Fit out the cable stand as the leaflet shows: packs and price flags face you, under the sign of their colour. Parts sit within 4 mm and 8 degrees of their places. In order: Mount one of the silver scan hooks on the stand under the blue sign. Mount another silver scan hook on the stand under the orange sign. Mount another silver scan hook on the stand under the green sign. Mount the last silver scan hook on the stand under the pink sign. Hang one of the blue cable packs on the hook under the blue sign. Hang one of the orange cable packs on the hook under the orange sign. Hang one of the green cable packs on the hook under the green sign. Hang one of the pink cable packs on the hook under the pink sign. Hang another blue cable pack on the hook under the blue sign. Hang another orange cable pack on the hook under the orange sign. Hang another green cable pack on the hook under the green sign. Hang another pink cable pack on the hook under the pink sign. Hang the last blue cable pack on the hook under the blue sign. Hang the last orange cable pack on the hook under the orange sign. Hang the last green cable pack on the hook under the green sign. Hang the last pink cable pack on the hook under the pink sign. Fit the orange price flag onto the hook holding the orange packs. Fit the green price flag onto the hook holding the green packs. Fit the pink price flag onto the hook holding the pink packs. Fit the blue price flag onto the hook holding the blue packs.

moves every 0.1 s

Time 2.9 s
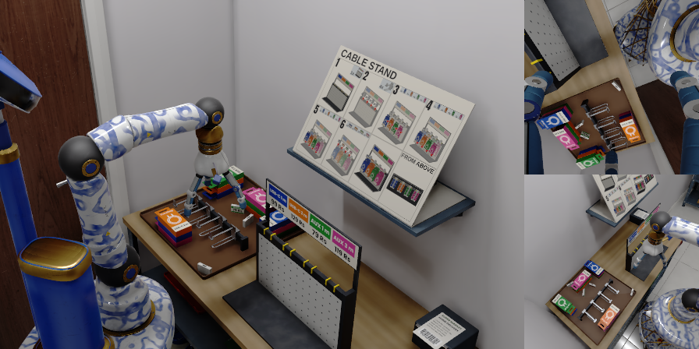C532 R469738597499600500404499528142t500418647i571541647m429541647e405677547

hold
B500502496
B502507487
B504513474
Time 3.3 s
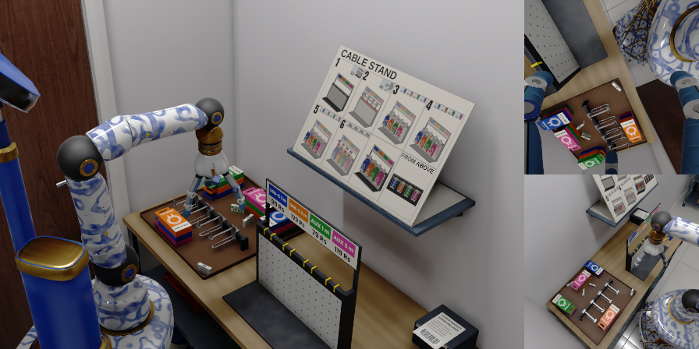C532 R468738596499600500405499531142t500418647i571541647m429541647e404677548

B505520462
B507525451
B509530441
B511534433
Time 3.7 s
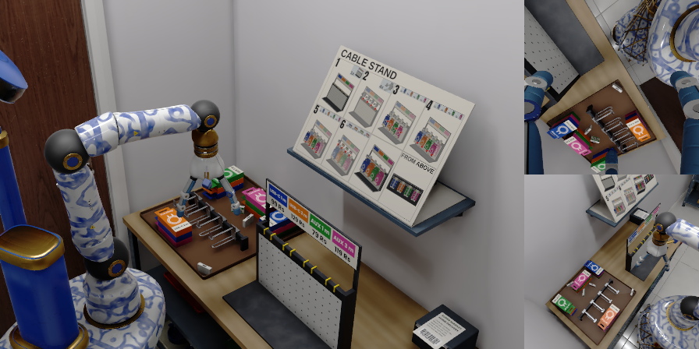C532 R466738593499600500411499546142t500418647i571541647m429541647e395677554

B511536428
B512537426
B512538426
B511537428
